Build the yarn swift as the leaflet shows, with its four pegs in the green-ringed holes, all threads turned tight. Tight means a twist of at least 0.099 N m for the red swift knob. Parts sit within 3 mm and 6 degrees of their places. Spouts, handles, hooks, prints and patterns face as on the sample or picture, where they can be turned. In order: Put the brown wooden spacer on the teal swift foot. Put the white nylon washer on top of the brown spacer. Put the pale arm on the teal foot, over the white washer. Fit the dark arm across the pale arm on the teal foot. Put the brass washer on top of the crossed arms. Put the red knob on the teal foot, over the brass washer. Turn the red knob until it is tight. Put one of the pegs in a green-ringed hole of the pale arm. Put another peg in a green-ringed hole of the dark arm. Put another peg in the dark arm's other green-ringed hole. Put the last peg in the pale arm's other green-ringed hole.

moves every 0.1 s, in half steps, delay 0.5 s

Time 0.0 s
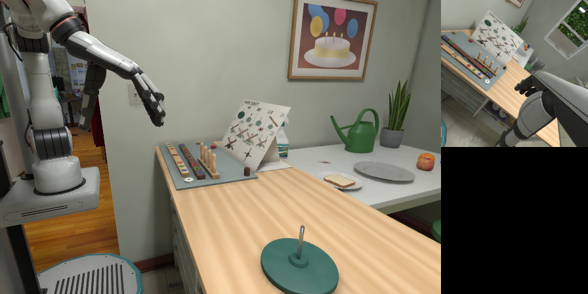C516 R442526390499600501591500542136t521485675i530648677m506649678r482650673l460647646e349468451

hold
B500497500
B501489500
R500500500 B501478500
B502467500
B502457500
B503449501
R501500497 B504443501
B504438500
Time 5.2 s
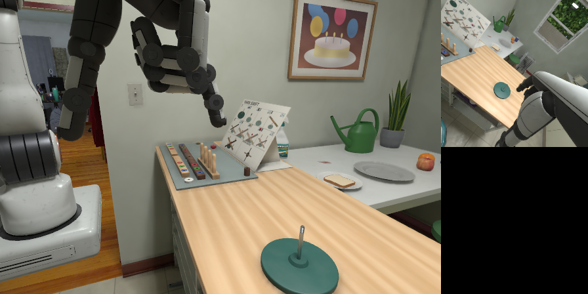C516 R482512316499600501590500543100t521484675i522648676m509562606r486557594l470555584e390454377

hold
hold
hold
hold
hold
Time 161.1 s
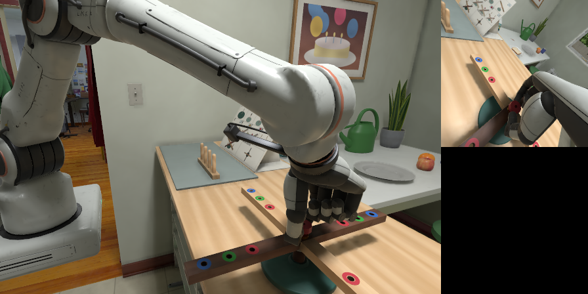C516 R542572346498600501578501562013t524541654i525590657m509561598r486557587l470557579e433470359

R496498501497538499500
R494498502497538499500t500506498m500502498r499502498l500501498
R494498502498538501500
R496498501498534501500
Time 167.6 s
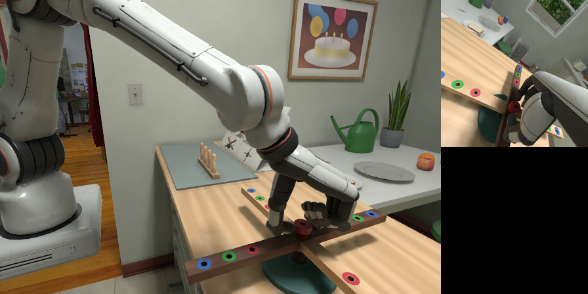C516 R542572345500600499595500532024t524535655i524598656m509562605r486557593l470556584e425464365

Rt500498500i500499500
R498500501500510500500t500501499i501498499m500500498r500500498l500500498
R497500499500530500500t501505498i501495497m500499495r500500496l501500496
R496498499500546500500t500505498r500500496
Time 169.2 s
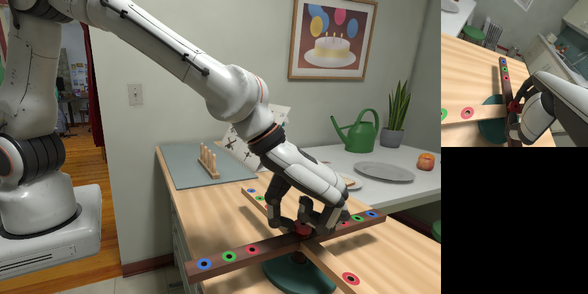C516 R541572345500600501597500474014t524541654i525590656m509562592r486558582l470558574e419461371

R496498501498544501500
R496498501498558501500
R499498503498568501500
R499498503496578501500
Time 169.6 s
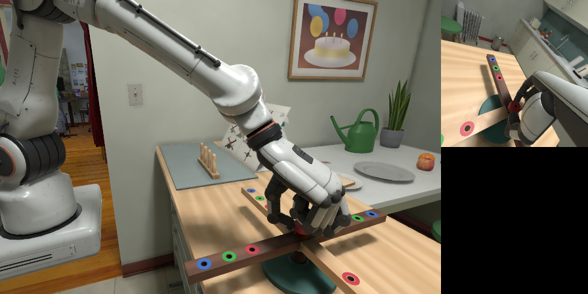C516 R541572345500600501587501450015t524541654i525590656m509564590r486560580l469559572e419461374

R497496503496586501500
R499498503499592503500
R499498503499584503500
R499498503499552503500t503508498i501493498
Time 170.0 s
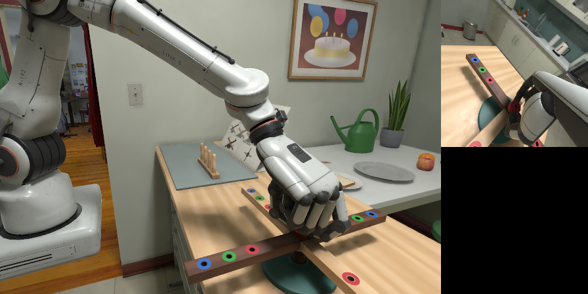C516 R541572345500600502560501420015t524541654i525590656m509564589r486561579l469559572e424462376

R497498503499520503500
hold
hold
hold
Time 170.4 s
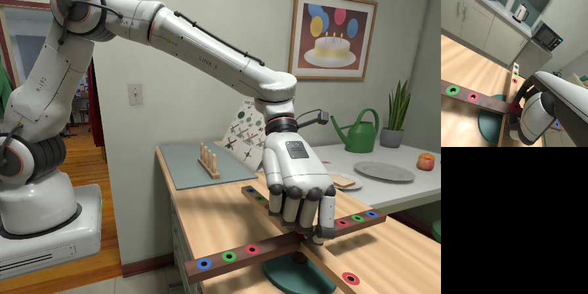C516 R541572346500600500500500400015t523541654i525589656m509564589r486561579l469559572e439471379

hold
hold
R496498501500530500500
R496498501500554500500
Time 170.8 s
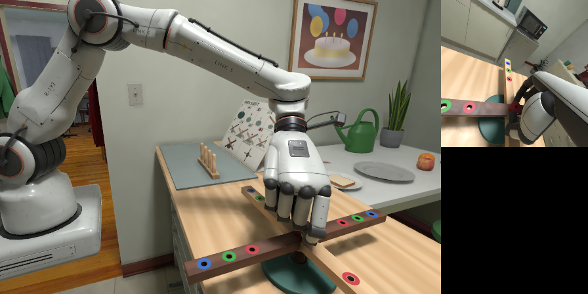C516 R541572346499600500491500400014t524542654i525589657m509564589r486561579l469559572e441473379

R499500503500540500500
R498498501500514500500
R496498501
hold
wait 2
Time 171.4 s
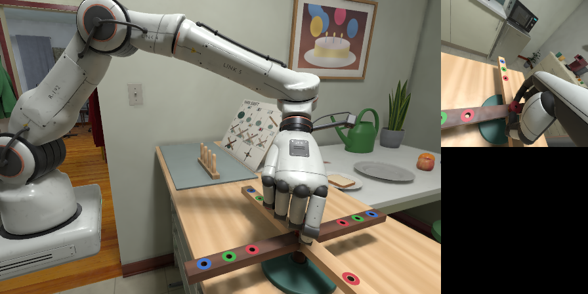C516 R541572346500600500468500405014t523542655i525589657m509564589r486561579l469559572e448478379

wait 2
R496498501500524500500
R497498503500544500500
R499498503500534500500
Rt506507497
R496498501502504499500
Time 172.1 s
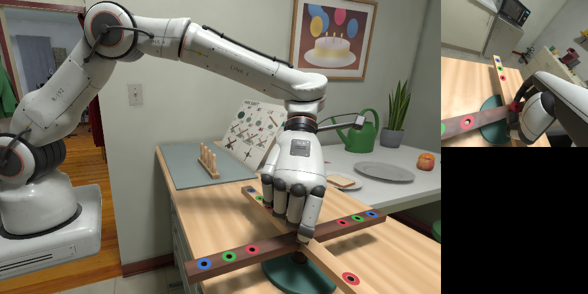C516 R541572346499600500466499406014t523542654i526589657m509564589r486561579l469559572e448478379

hold
hold
hold
hold
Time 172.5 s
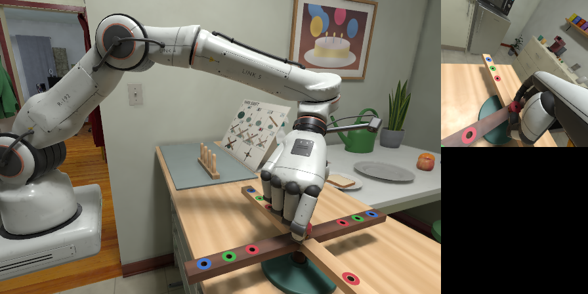C516 R541572346499600499448499415014t521542654i526589657m509564589r486561579l469559572e453484378

hold
Rt504504499i500497499
Rt499500500i500499500
Rt500499500i500501500
Rt500498500i500502500
Rt501498500i500502500
R496496501t501497500i500502500
R498488501t501492501i498510500m500498506r500498505l501498505
R498474501t502494500i498511499m500497510l500498505
R498456501i498507499m500497511r500497510l501498508
R496446499t502500500i499501500m500500509l501498506
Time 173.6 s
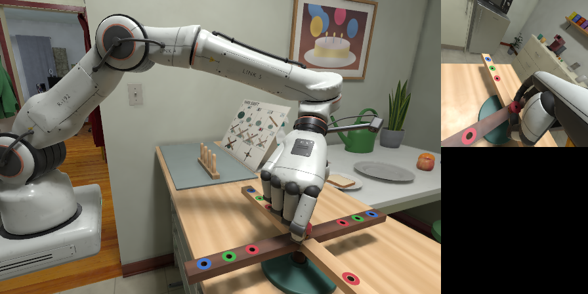C516 R541572346500600500447500415018t520539654i526591657m509564589r486561579l469559572e454484378

R497448499m500501506r500500505l500500504
R498462501t501500500r500500503l500500502
R498480501m499500502r500500503l500500503
Rl501500502
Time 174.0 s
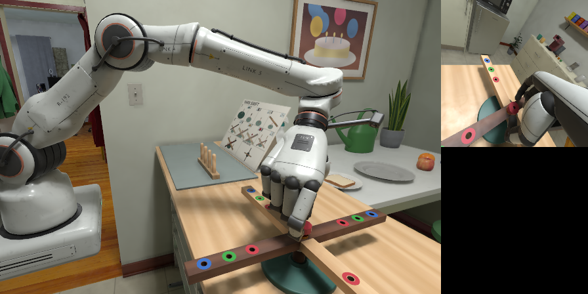C516 R541567346500600500447500416028t522533655i524602656m509561598r486559585l469557577e453483378

Rm500500501r500499502l501500502
Rl501499501
hold
hold
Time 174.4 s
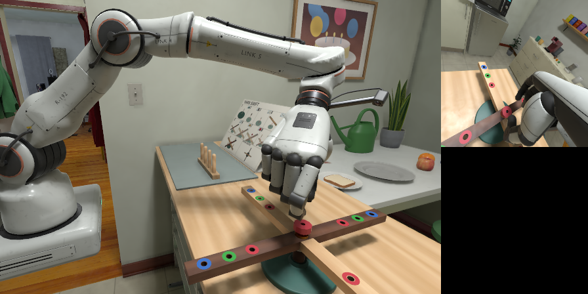C516 R541559346500600500447500415027t523533655i523601657m509562604r486558592l469556582e452482378

R497498499
hold
R497498499
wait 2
R497504499500492500500t500503500i500499500
R497510499500484500500t501505499i501496499m500500498r500501498l500501499
R498518501500476500500t500502500i500499500m499500500r500501500l500501500
R498522501500470500500t500503499i500497499m500500499r500500499l500500499
R497526499500466500500t500499500i500500501m500500501r500500501l500500501
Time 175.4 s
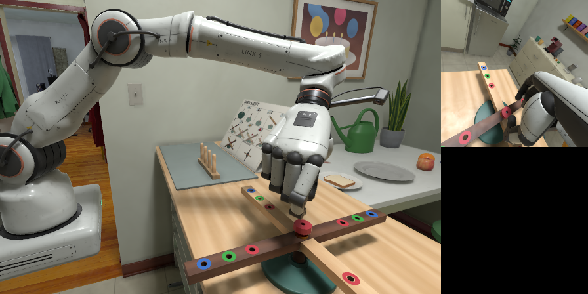C516 R541559346500600500447500415027t523533655i523601657m509562605r486557594l470555585e452482378

R497526499499464498500i500499500
R496524501499466498500
R496522501499472498500
R497522499499482498500
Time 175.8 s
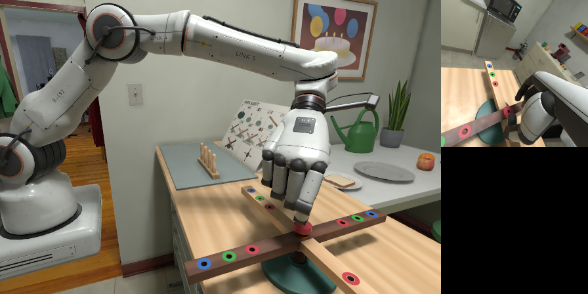C516 R541563346499600500462500408023t524536654i524598656m509562605r486557593l470556584e448478379

R497522499
R497514499
Rt500503500i500497500
Rt501505500i501495500
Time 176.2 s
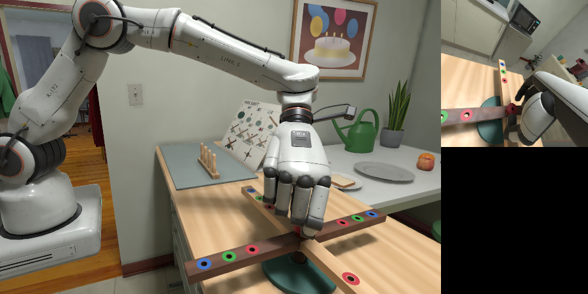C516 R541569346499600500486500401023t524535654i524598656m509562605r486557594l469556585e442473379

R496498501500502500500
Rt500503500i500495500
Rt499497500i500495500
Ri500495500
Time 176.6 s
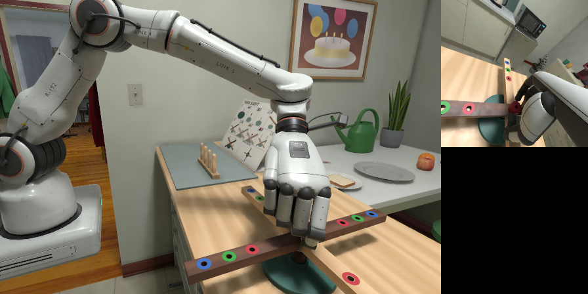C516 R541573345499600500489500401023t524536654i524597656m509562605r486557594l469556585e442473379

R497498499500504500500i500499500
R498498501500518500500t500503500i500498499r500500499l501500499
R498498501500530500500t501506499i501496498m500500496r500500496l501500496
R499498503500538500500t501510498i501493497m500500495
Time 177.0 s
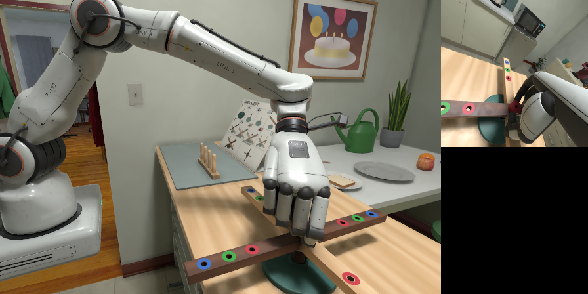C516 R541572346499600500488500401016t524539654i524591657m509562605r486557594l469556585e442474379

R498498501500540500500t501507498r500500496l501501496
R498498501500540500500m500500495r500500496l501501496
R498498501500538500500i501494498m500500496r500500496
R496498501500526500500m500500496r499501496l500501497
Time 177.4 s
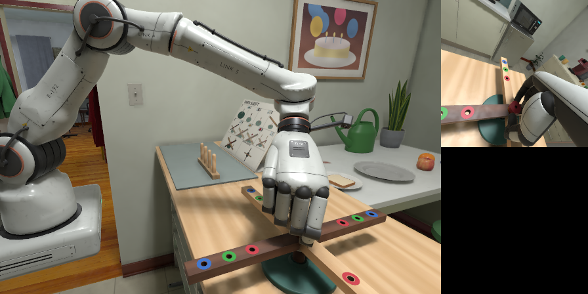C516 R541572346499600500476500403015t524539654i525590656m509562604r486557592l470556583e446476379

Rt505506498m500500496r499501496l500501497
R497498503m500500496r500501496l500501497
Rt506507498m500500496r500501496l500501497
Rm500501496l500501497
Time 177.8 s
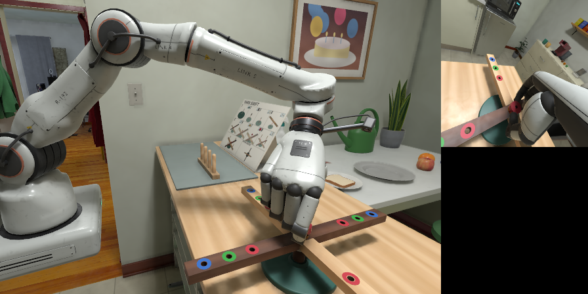C516 R541572346500600500448500414014t520541654i525588656m509562597r486557587l470557578e453484378

Rr499502498
hold
Rt507507498m500501499r499502499
hold
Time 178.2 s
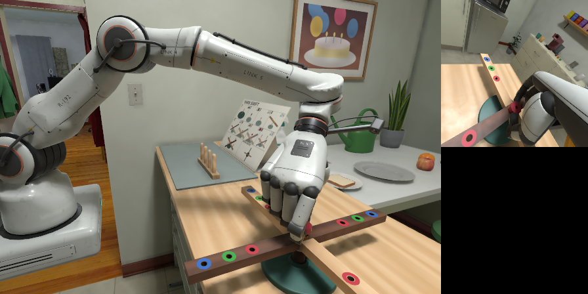C516 R541572346499600500445500416014t520540654i526588656m509562593r486558582l470558574e454485378

hold
Rt503503499i500497499
Rt499500500i500499500m500499500r500499500
Rt500499500i500501500
Rt500498500i500502500
Rt501498500i500502500
R498498501t500497500i499502500
R498488501t500493501i498510500m500499506r500500504l501498504
R496474501t502495500i498512499m500499508r500499505l500498504
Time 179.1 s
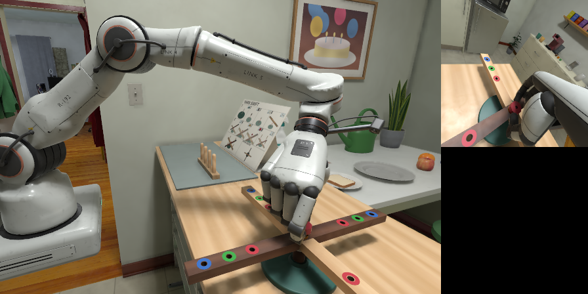C516 R541572346499600500445500417016t519539654i526590656m509563589r486559580l469559572e454485378

R496456501t503497500i499508499m500501510l501497505
R497444499i500501500m500500509r500498508l501498506
R497448499m500500507r500499507l501500505
R497460499t501500500m500499505r500499506l500500504
R498480501r500500503l500500503
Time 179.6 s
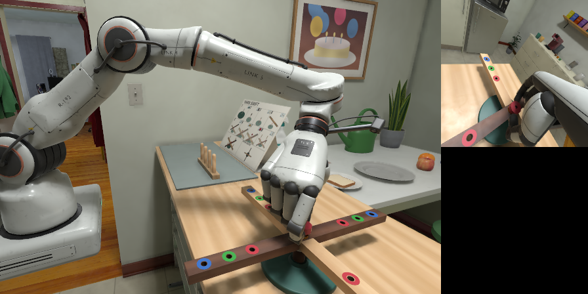C516 R541571346499600500445500417024t520534655i524597656m509562593r486559582l469558575e454484378

Rr500500502
Rl501500502
Rr500500501
hold
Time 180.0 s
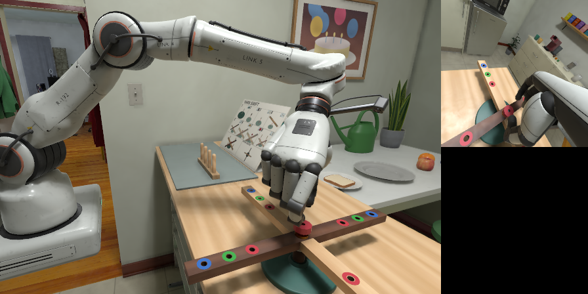C516 R541560346500600500445500417028t523532654i524601656m509562604r486557591l470556581e452482378

Rt500497506i499505508m499500506
Rt500485517i501520519m498502529
Rt500470522i504537521m498531559
Rt499461514i507538511m500577563
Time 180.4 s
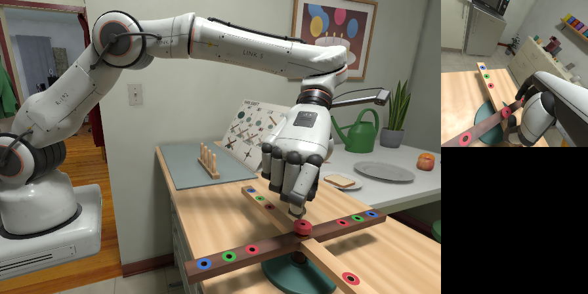C516 R541559346499600500445499417027t523532654i524600656m509562605r486557594l470556584e452483378

Rt500469504i507525501m502574540
Rt499484499i507511498m502553512
Rt499493499i504504499m501523500
Rt499497499
hold
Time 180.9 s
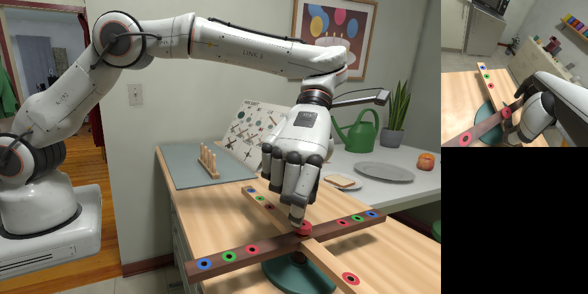C516 R541559346499600500445499417073t523510675i526632679m507576653r486557594l470556584e452483378

hold
R493484515500494500500t500506502i500494501m500497500
R483474531500488500500t500512502i500488501m500491500
R474476549500478500500t500514501i500485501m500488500
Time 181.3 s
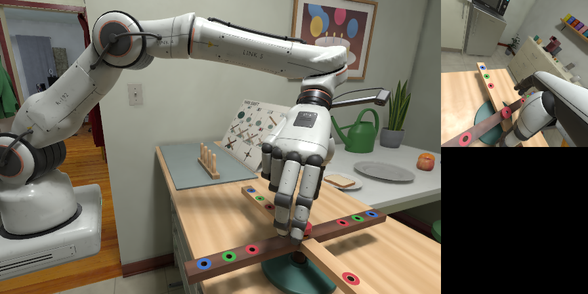C516 R541559346499600500445499417136t522486676i533649677m509647678r486557594l470556584e452483378

R470488561500468500500i500488500m500488500
R468494572500464500500t500508499i500488500m500488500
R463496578500466500500t499511500i500489500m500488500
R462498581500466500500t499513500i500488500m500488500
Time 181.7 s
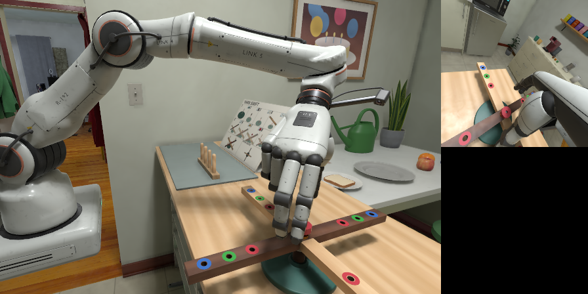C516 R540557348499600500447500415136t522488676i533645678m509647678r486557594l470556584e450480380

R462498581500464500500t500512500i500488500m500488500
R461498583500464500500t500510500i500488500m500488500
R460498588503464501500t500510500i500488500m500488500
R459500592503466501500t500510500i500488500m500488500
